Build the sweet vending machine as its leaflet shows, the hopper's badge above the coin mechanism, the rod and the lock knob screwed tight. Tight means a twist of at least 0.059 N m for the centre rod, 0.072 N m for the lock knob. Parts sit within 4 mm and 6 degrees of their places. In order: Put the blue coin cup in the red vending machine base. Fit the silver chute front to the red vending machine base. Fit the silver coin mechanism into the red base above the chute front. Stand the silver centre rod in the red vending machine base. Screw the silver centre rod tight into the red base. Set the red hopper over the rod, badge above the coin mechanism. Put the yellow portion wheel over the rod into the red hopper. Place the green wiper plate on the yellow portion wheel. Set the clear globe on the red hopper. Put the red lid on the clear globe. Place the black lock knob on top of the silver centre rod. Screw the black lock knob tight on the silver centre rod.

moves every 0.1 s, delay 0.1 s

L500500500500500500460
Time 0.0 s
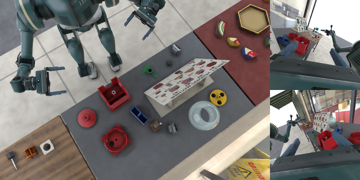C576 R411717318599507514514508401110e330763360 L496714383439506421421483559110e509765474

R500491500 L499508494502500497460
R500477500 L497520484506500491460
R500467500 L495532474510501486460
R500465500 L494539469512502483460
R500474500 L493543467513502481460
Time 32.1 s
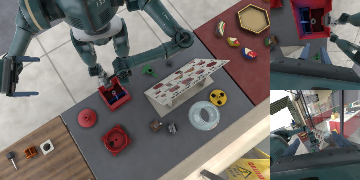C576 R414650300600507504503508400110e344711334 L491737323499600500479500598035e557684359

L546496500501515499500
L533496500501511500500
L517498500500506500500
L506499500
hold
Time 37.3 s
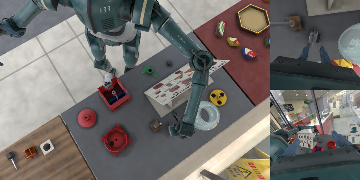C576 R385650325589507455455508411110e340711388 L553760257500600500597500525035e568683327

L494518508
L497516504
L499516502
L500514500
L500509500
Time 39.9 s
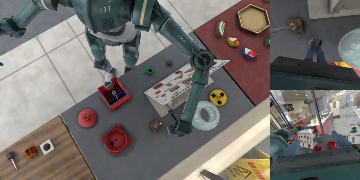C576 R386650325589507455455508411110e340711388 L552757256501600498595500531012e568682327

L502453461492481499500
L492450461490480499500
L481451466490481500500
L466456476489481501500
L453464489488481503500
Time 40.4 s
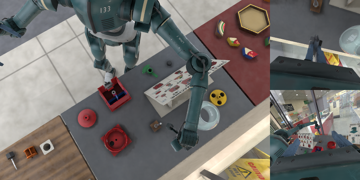C576 R386650325589507455455509411110e340711388 L546731237504599483577508564012e562675320

L444473503489481505500
L442481513490481507500e505493504
L441488521492481508500
L443493527494482509500
L444496532496482511500
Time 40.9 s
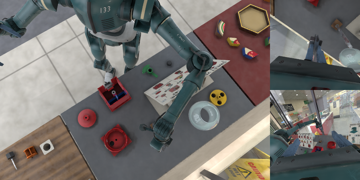C576 R385650325589507455455509411110e340711388 L516721245501595468549527583012e563673320

L446498536498482511500
L447501539501481511500
L449503541503482511500
L451504543505482510500
L453505546507481509500e483502488
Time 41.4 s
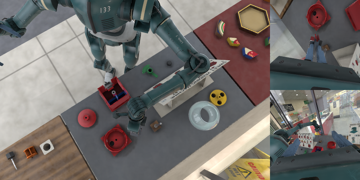C576 R385650325589507455455509411110e340711388 L491721263494595469518532593012e558675317

L455506547509481508500
L457507549510481506500
L460508551511481504500
L463507553511481503500
L466508556511480501500
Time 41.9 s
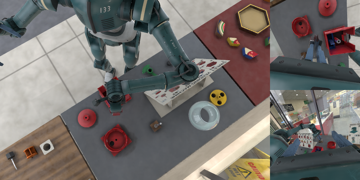C576 R385650325589507455455509411110e340711388 L467726292493599485479513597012e545679310

L470510558511480499500
L476511559509480498500
L483513558507481498500e472512494
L492515547505484498500e481511497
L499517531503488498500e490512500
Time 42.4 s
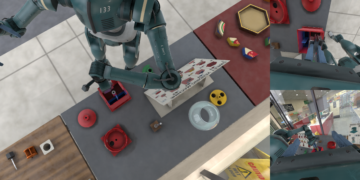C576 R385650325589507455455508411110e340711388 L456732321499600499448500585012e530685306

L502511515502493499500e498507501
hold
hold
hold
hold
L500504499
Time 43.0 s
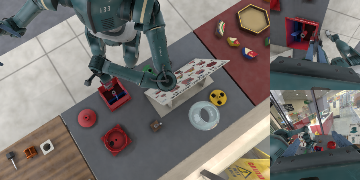C576 R385650325589507455455508411110e341711388 L457735325499600501442499582012e530687306

L500508499500499500500
L500508500
L500505500
L500505500
L500505500
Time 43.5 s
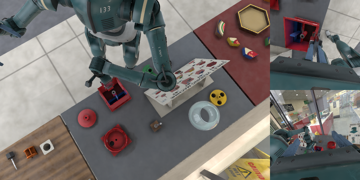C576 R385650325589507455455508411110e341711388 L456739324499600501442499581012e530689306

hold
hold
hold
L500514501
L500528501
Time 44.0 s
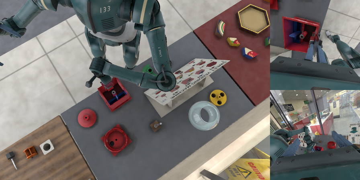C576 R385650325589507455455508411110e341711388 L456740324499600501442499581012e530690307

L501531501
L501525500
L501518500500500500500
L500512501
L500506501
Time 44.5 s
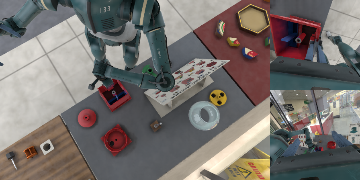C576 R385650325589507455455508411110e341711388 L456754324499600500442499581012e531696309

hold
hold
L501502500
L500501500500500499517
hold
L500500500
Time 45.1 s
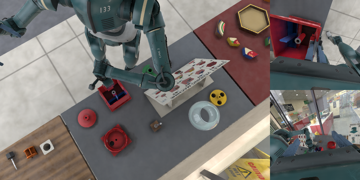C576 R385650325589507455455508411110e341711388 L456754324499600500442500581026e530696309

hold
L500497500
L500485500
L502473498500499500511
L513473489500492500500
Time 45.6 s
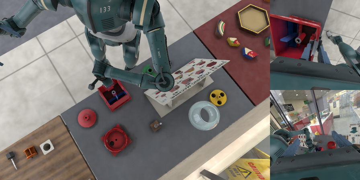C576 R385650325589507455455509411110e341711388 L456750324500600500442500581029e530693308

L525479477500483500500
L536481467500476500500
L542478462500473500500
L545477461500471500500
L545477461500471500500
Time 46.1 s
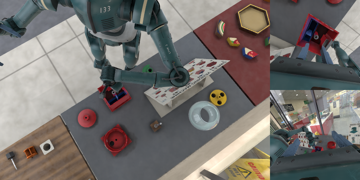C576 R386650325589507455455508411110e341711388 L473738310499600500416499555040e551685314

L545477460500471499500
L545476459500471499500e528483517
L545477460500470499500e524484516
L545477460499471499500e519486514
L545477460499471499500
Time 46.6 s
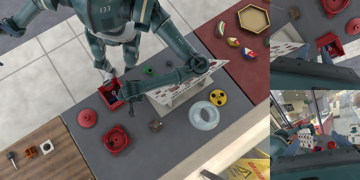C576 R385650325589507455455508411110e340711388 L496725289499600500400499504040e565677323

L545476460500471499500
L545477460500471499500
L544478461499472499500
L536482468499477499500
L526486477499483499500
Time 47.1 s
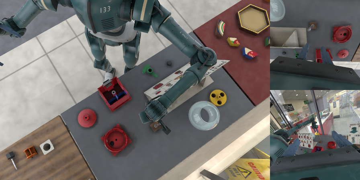C576 R386650325589507455455508411110e340711388 L520713268500600500411500454040e567673325

L513493488500491499500
L504498496500497500500
hold
hold
L502506499500508499500
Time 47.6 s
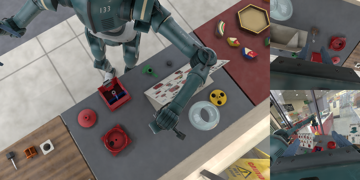C576 R386650325589507455455508411110e340711388 L525711264500600500417500444040e567672324

L505512498500516499500
L506517497500518500500
L506520497500515500500
L504523499500509500500
L501525500
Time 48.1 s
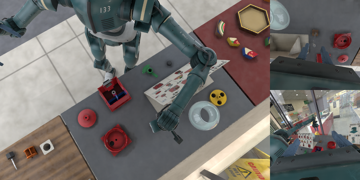C576 R385650325589507455455508411110e340711388 L527720263500600500406500466040e568675325

L500526500
L500524500
L500514500
L500505500
hold
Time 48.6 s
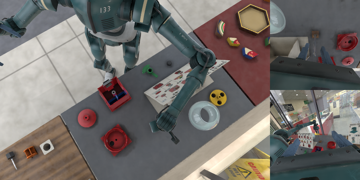C576 R386650325589507455455508411110e340711388 L527729262500600500406500466040e568678326

L500500501500500500460
hold
L500500500
hold
hold
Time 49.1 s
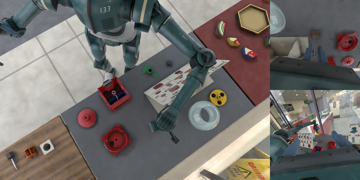C576 R385650325589507455455508411110e340711388 L527729263500600500406500466012e568678326

hold
L501498500
L501492500
L500484500
L500480500
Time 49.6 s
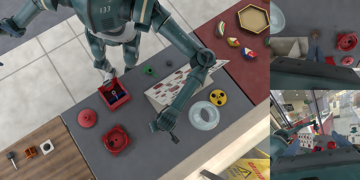C576 R386650325589507455455509411110e340711388 L527727262500600500406500467009e568677326

L499479500
L500479500
L500481500e499492498
L500488500e499493498
hold
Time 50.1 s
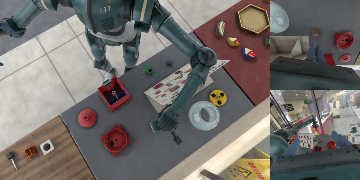C576 R386650325589507455455508411110e340711388 L527716263500600500406500467009e568674325

hold
L500500500
L498498501
L491487507500498500500
L481474514500497500500
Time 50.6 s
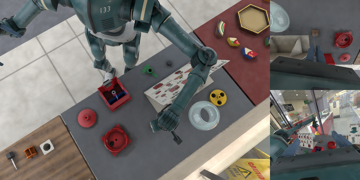C576 R386650325589507455455509411110e340711388 L526715264500600500406500466009e568673325

L470467522500496500500
L462468529500495501500
L458471533500495501500
L457473534500495500500e489483491
L455476535500495500500e487476490
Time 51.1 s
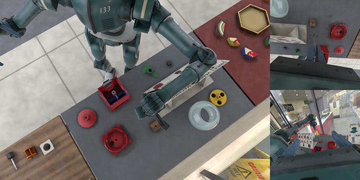C576 R386650325589507455455509411110e340711388 L507699279500600499409500458009e564668322

L454479536500494500500e486476490
L454482536500494501500e482476489
L453484537500495501500e477477487
L453489538500495501500e472482485
L452495538500495500500e467486483
